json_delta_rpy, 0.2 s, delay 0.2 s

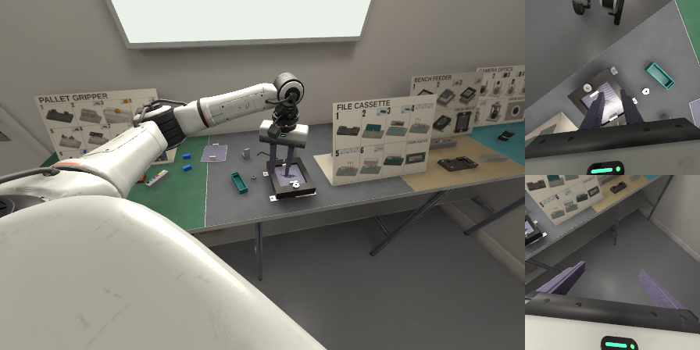R 326 -328 324, 56 4 -83, 0 -100 -5, 128. L 516 256 106, 0 0 -100, -37 93 0, 37. Base. Head 36 45. Camera 136 48 513, 57 42 -71, 59 -80 0

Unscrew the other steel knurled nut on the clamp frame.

{"left": {"position": {"x": 1.0, "y": -21.6, "z": -1.7}, "rotation": {"roll": 0.1, "pitch": 0.1, "yaw": -18.6}}}
